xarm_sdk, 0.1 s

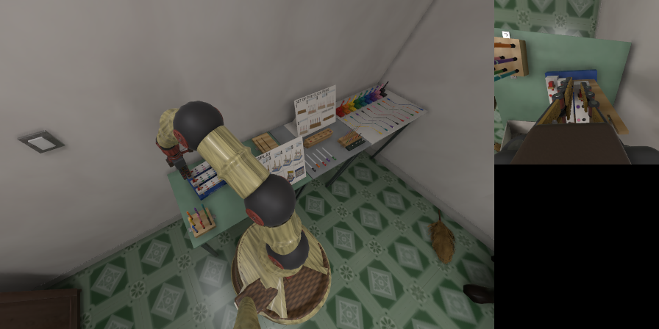R 639 152 165, 1 0 -100, 100 5 1, 18. Camera 38 152 969, 46 -33 -82, -58 -82 0
arm.set_servo_cartesian([638.8, 152.1, 165.2, 179.7, 0.0, 93.0])
arm.set_gripper_position(114)

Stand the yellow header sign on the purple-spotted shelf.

arm.set_servo_cartesian([638.4, 150.7, 179.1, 179.6, -0.1, 93.0])
